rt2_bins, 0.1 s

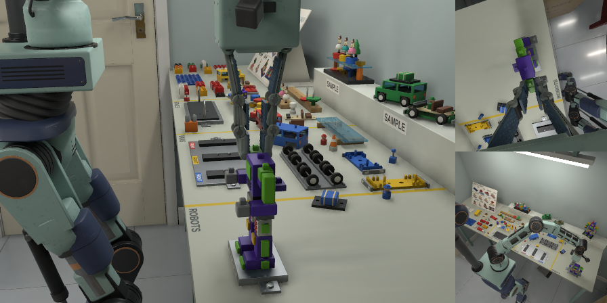R 349 -512 156, -1 0 -100, -100 2 1, 15. Base. Camera 229 -1120 349, 13 94 -32, 99 -14 -1

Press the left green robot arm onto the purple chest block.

0 128 128 128 128 128 128 243 128 128 128
